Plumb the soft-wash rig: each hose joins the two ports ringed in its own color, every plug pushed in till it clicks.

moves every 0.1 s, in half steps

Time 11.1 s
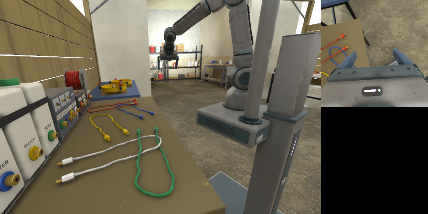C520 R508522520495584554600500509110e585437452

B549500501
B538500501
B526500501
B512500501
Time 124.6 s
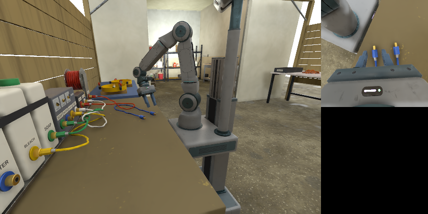C520 R483577472533587462425500434042e530471469

R500544500
R500550500498498499500
R500546500500498500500
R500540500
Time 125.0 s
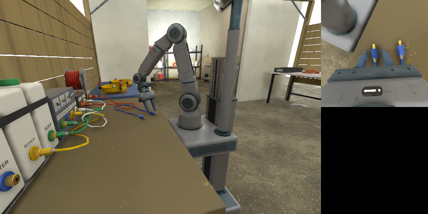C520 R483586472534586462426500433042e522473472

R500530500
R500522500
hold
R500504500
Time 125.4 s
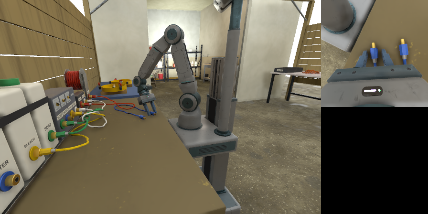C520 R483590472534586462426500433042e519474473

hold
hold
R500502500499500502460
R500502500499500502460
R500502500499500502460
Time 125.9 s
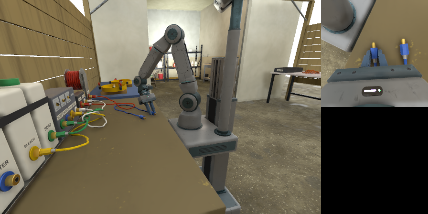C520 R483590472534586462426499433021e519474473

R499502497500500500500
R499502497
hold
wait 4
R497480497500502500500
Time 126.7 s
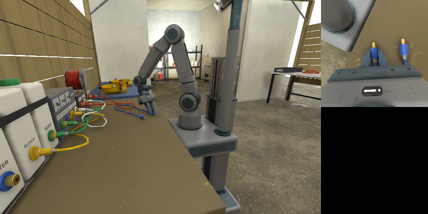C520 R483590472534586462426500433021e519474473

R491458494500506500500
R488438491500518500500
R487434490498530499500
R483432489498536499500
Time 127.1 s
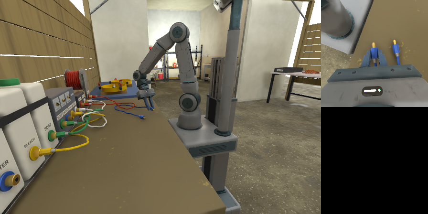C520 R481580470529586459419499442021e527472470

R477432487500538500500
R467436480501540498500
R458442475500540500500
R450454469498540499500
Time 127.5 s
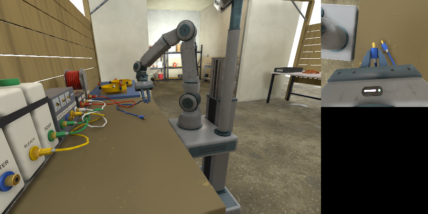C520 R475567467517586453406500466021e535471466

R445462465500540500500
R439470463500540500500
R438476462500538500500
R435482463500540500500
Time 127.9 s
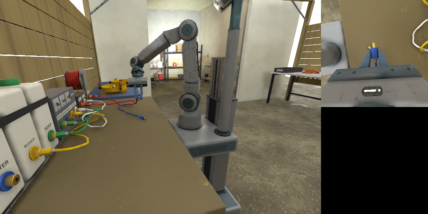C520 R463560459504586450400500493021e537471465

R433486463500540500500
R434488461500540500500
R433490463500540500500
R433492463499540502500
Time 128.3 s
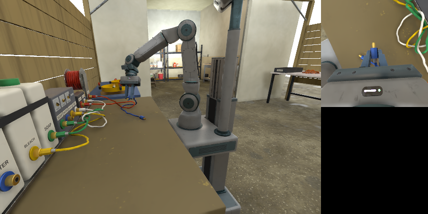C520 R449558452490586451402501521021e534471465

R433494463499540502500
R435496463500540500500
R432496464500540500500
R434496465500540500500
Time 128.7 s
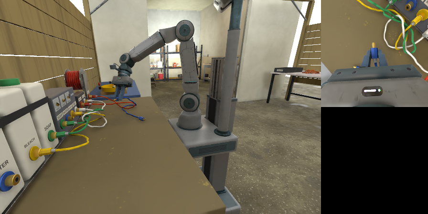C520 R436557444477586455412501547021e530471465

R434498465500540500500
R435498463500540500500
R433500463500540500500
R434500465499540502500
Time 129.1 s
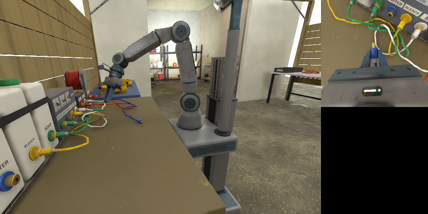C520 R422557437466587463428501569021e524472465

R434502465499540502500
R435502468500540500500
R433504467500542500500
R435506468500542500500
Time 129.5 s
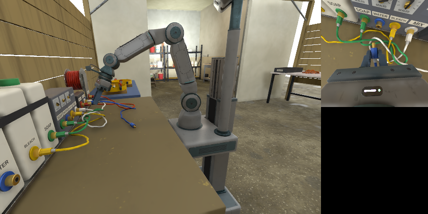C520 R409557431457587474450501586021e515474462

R438512467499540502500
R441526470500538500500
R448544475500536500500
R463558485500524500500
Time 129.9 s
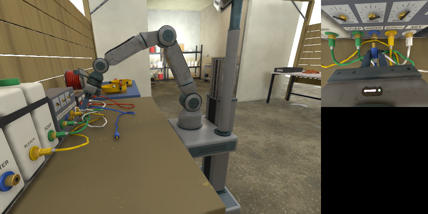C520 R397563424452587487474500597021e504479455

R483562495
R495552502
R500540500
R500522500
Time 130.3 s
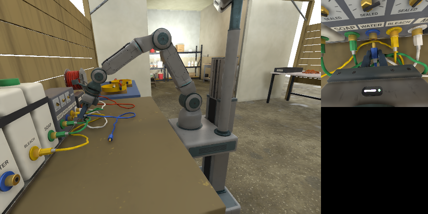C520 R394573423451586489478500598021e499481452

hold
hold
hold
R496500499
R493500497499502497500
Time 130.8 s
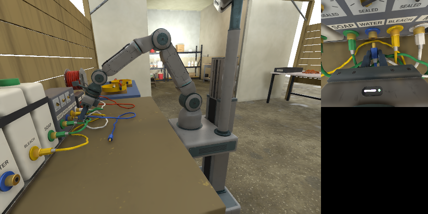C520 R394574423451586489478500598021e498482452

R489502496
R486502497
R483500495
R480502496
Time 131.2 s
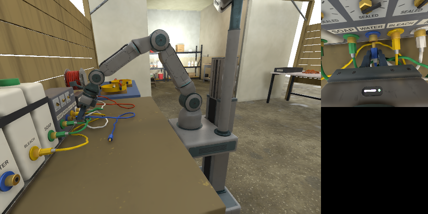C520 R392574423452587489479501598021e496483451

R478502496
R478500496
R476500495499500502500
R478500496499500504500
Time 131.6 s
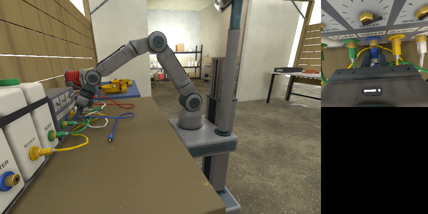C520 R388575422452587489479501598021e493485451

R476500495
R474500494500500506500
R476500495
hold
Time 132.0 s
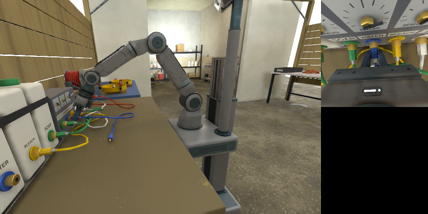C520 R387575422452587489479501598021e492486450

hold
R480500496499500504500
R478500496499500502500
R476500495498500506500
R476502495498500510500
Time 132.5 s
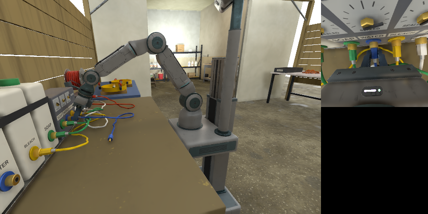C520 R387575422453587489479501598021e492486450

R482502497499502508500
R488500497499502504500
R496500499
R502500501499500502500
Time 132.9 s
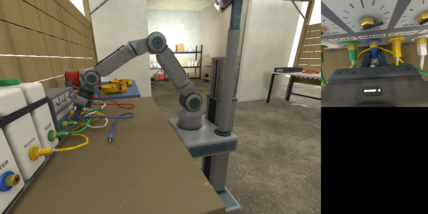C520 R387575422452587489479501598021e492485451

R504500501500500500500
hold
hold
R504500501500502500521
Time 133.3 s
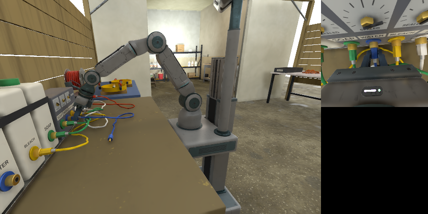C520 R387575422452587489479501598023e493485451

hold
R502498501500500500500
hold
R502496501
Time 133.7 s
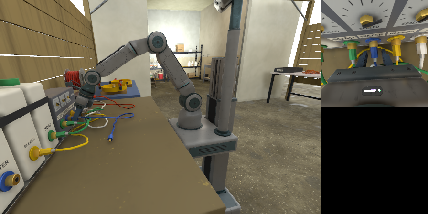C520 R388575422452587489479501598042e493485451

R510482502
R520462504500498500500
R530450506500488500500
R537450504500478500500
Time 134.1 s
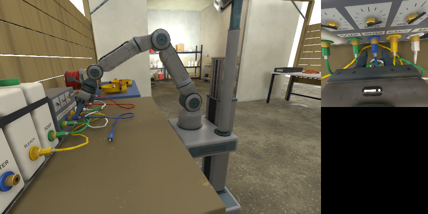C520 R392567423452587486474501597042e498482453

R539462498499470502500
R540474492499464502500
R541488484500462500500
R540496479500462500500
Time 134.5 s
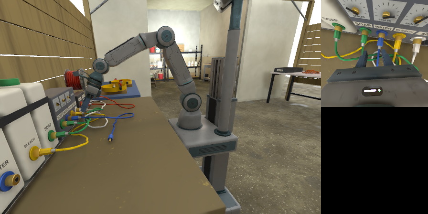C520 R400562421456586475451501587042e504478459

R542500476499462502500
R543502474499460502500
R541502473500460500500
R542504471500462500500
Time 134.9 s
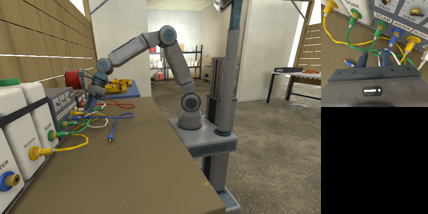C520 R408563415464586464430500571042e507477463

R542504471497462501500
R543506474497462501500
R540506475500462500500
R541508473500462500500
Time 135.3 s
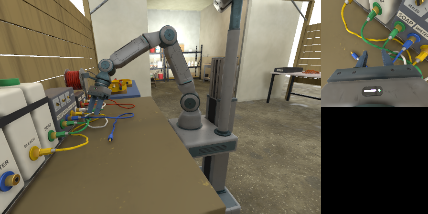C520 R417564410474585455414500550042e507477466

R541508473500460500500
R543510474497460501500
R540512475497462501500
R540514475498462499500
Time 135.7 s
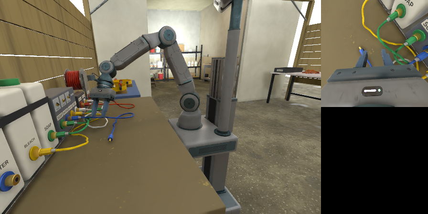C520 R425566404487585448403500525042e506477467

R539518477500462500500
R539520479500462500500
R536524480498462499500
R533526481498462499500
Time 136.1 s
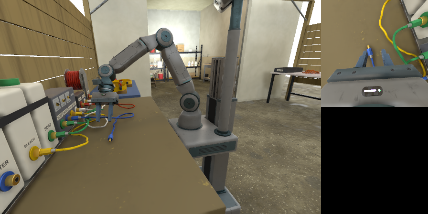C520 R433570400501584446400500498042e502479469

R530526484498466499500
R527524487499468502500
R521520491500476500500
R514514493498482499500
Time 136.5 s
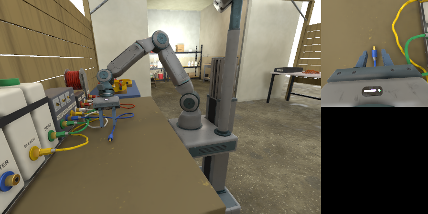C520 R438575397512584447402500479042e497482470

R509508495498490499500
hold
hold
hold
R499514502500504500500
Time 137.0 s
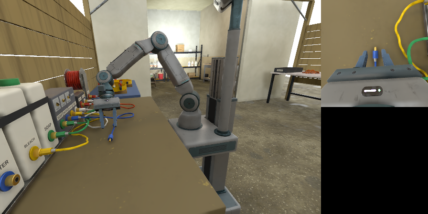C520 R438575397513584447403500475042e495483470

R497530501500508500500
R497544501500510500500
R497548501500510500500
R500546500500508500500
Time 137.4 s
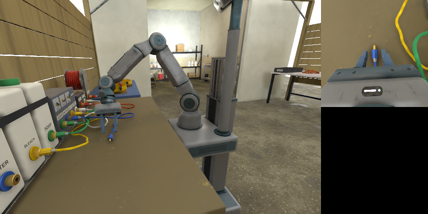C520 R438583397510584446402500481042e492485471

R500540500
R500530500
R500522500
hold
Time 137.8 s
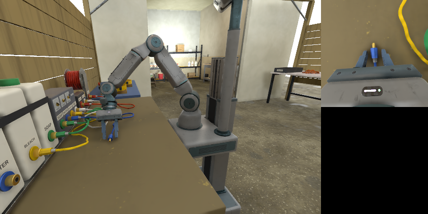C520 R438590397509584446401500483042e489487471

R500504500
hold
hold
R500500500500500500460
R500500500500500500460
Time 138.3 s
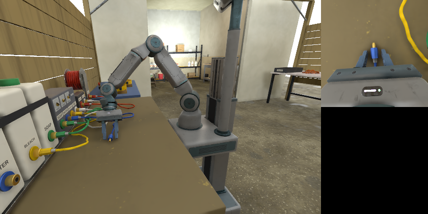C520 R438590397509584446401500483025e489487471

R500500500499500502460
hold
hold
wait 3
R500480496501502498500
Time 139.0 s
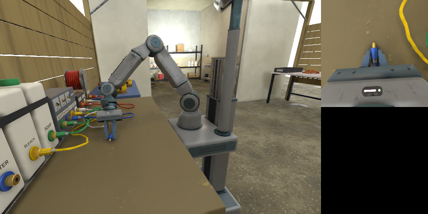C520 R438590397509583446401499483021e489487472

R498456488501508498500
R497440480501518498500
R498438473499528497500
R495444464500536496500
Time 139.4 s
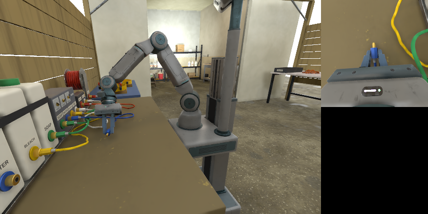C520 R437580394504583445400501494021e496482468

R494450450500538496500
R493464437500540496500
R491474430500540496500
R492484428500540496500
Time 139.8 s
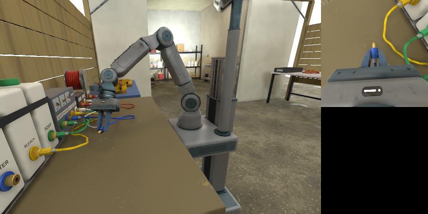C520 R436572382492584446402504521021e502479461

R492488428497540497500
R492490428497540497500
R491492430497540497500
R492496428497540497500
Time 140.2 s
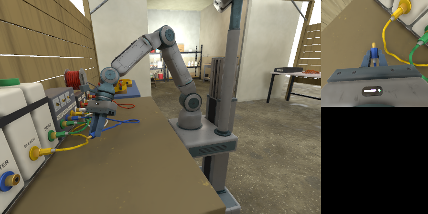C520 R434570367479583449412507547021e504479451

R492498428497540497500
R492498428497540497500
R492500428498540495500
R492500428497540497500
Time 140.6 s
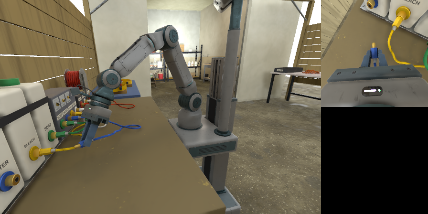C520 R432570353468583454428510569021e506482437

R491502430497540497500
R489502429495540496500
R487504430495542496500
R482504431494542498500
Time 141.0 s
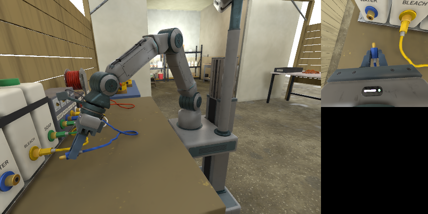C520 R430571338459583463450514586021e510487420

R479506434496540500500
R472512446496536500500
R467516459496532499500
R462518476496522499500
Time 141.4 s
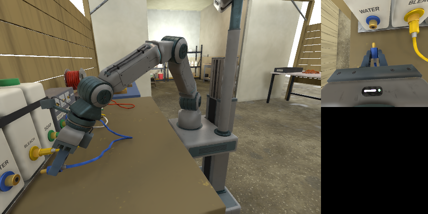C520 R425573327451582472473516595021e511497405

R464516488498512499500
R477510497
R492504499
hold
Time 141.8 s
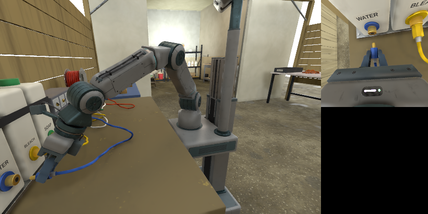C520 R420575325449582474478517596021e508501402

hold
R490494498501502498500
R481490494501502496500
R473492493
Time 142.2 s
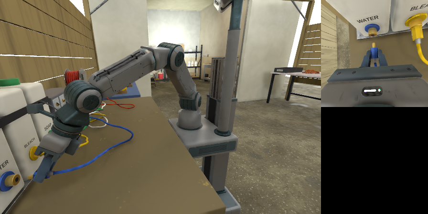C520 R418574325450583475479517596021e507503401

R473498493499500497500
R474500494
R474502496
R476500495
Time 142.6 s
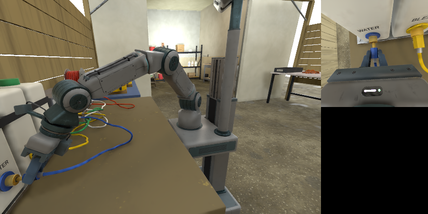C520 R413574323451584475479517596021e502507401

R478500496
R475500499501502503500
R471500502
R473500502499500504500
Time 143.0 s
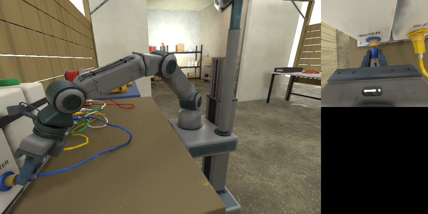C520 R410575323451584475479516596021e499510399

R468500505498500506500
R471502503
R474500505
R476500506
